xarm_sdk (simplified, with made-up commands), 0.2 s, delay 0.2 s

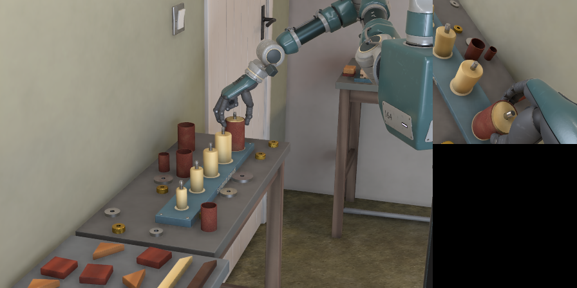R 335 -507 102, 0 1 -100, 100 -10 0, 51, tips 15 14 124, 24 80 125, 6 81 125, -10 43 56, -22 41 51. Base. Camera 896 1414 752, -24 -91 -34, -97 25 0
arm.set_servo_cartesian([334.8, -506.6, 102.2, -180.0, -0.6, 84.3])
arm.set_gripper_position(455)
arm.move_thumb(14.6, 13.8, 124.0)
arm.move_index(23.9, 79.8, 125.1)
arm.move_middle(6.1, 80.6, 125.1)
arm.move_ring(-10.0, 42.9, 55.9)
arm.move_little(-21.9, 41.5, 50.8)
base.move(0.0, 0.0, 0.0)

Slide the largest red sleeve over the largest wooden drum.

arm.set_servo_cartesian([335.5, -507.9, 117.0, -179.8, -0.6, 84.3])
arm.set_gripper_position(510)
arm.move_thumb(14.7, 10.2, 124.1)
arm.move_index(23.9, 82.8, 125.2)
arm.move_middle(6.3, 83.6, 125.3)
arm.move_ring(-10.3, 42.4, 56.2)
arm.move_little(-21.5, 41.5, 50.7)
base.move(0.1, 0.1, 0.0)
